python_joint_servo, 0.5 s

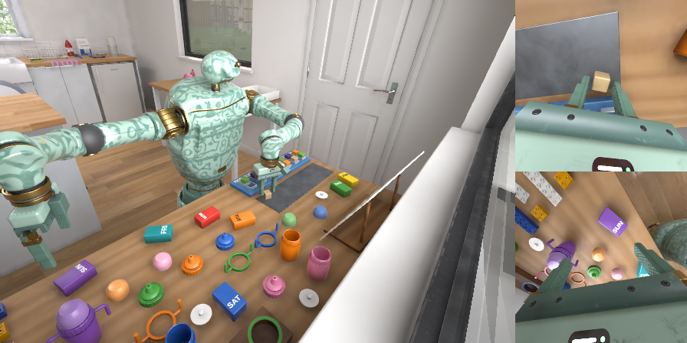R joints 147 78 -113 50 -148 138 -145, 417 -709 983, 1 1 -100, -87 49 0, 110. L joints 100 -2 -83 79 122 -118 96, 511 -75 840, 0 0 -100, -39 -92 0, 40. Torso joints 179. Base. Camera 991 -730 1411, -54 66 -51, 76 65 4
right.servo_j([2.569, 1.370, -1.965, 0.864, -2.583, 2.413, -2.530])
right.gripper.move(0.110)
left.servo_j([1.740, -0.034, -1.442, 1.372, 2.125, -2.064, 1.683])
left.gripper.move(0.040)
torso.move(0.179)
base.move(0.000, 0.000, 0.000)

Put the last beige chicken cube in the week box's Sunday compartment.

left.servo_j([1.717, -0.033, -1.448, 1.370, 2.095, -2.048, 1.672])
